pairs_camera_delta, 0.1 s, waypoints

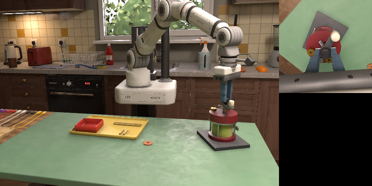R 322 18 981, 2 97 25, -75 18 -63, 24. Base. Camera 438, -2 -97 -24

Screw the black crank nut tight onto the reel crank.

position x=+0 y=+0 z=-1 rotation rx=-0.1 ry=-0.3 rz=+0.0 grip=+9 | base forward=+0 left=+0 turn_left=+0.0
